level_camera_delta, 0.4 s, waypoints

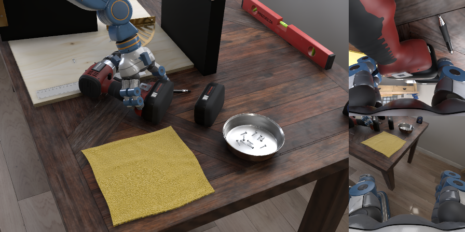R -162 599 301, 58 49 66, 78 -10 -61, 115, tips 0 -72 116, 15 70 117, -15 70 117. L -36 721 927, 40 87 -29, 58 1 82, 105, tips 0 67 117, 14 -61 119, -17 -59 118. Camera 1546, 3 66 75, 100 -4 0

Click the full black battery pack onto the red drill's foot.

R501500500 L500502499501500500501t500501500i500499500m500499500
